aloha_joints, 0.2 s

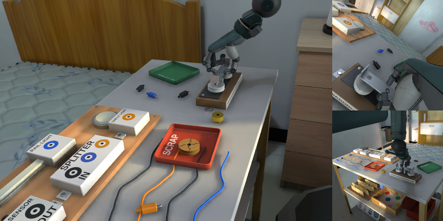R joints -4 80 108 -46 13, 508 51 60, 2 14 -99, 99 -12 0, 11, tips 18 28 107, 18 64 109, 6 44 63. Torso joints 936. Camera 392 922 447, 28 -82 -50, -96 -28 -8
[-0.063, 1.399, 1.880, -0.800, 0.231, 0.11, 0.018, 0.028, 0.107, 0.018, 0.064, 0.109, 0.006, 0.044, 0.063, 0.936]

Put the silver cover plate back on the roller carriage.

[-0.064, 1.425, 1.854, -0.801, 0.232, 0.00, 0.018, 0.039, 0.102, 0.020, 0.051, 0.102, 0.006, 0.044, 0.063, 0.936]
